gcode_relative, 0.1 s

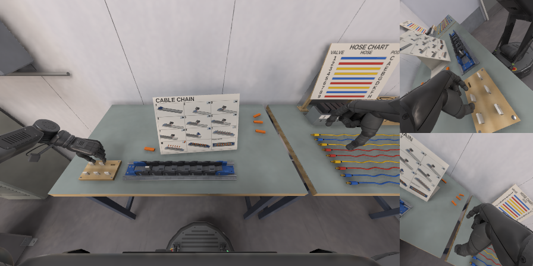R 327 -403 337, 0 0 -100, 100 0 0, 50, tips 15 3 124, 15 91 125, 7 44 74, -10 40 66, -22 39 59. L 403 486 56, 0 0 -100, -3 100 0, 20, tips 15 -22 124, 15 -72 126, 6 -44 74, -10 -40 66, -21 -39 60. Base. Head 0 48. Camera 69 0 625, 67 0 -74, 0 -100 0

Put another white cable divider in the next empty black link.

T2 G91 G1 X0.0 Y-0.2 Z-4.3 A0.0 B0.0 C0.0 S20.7
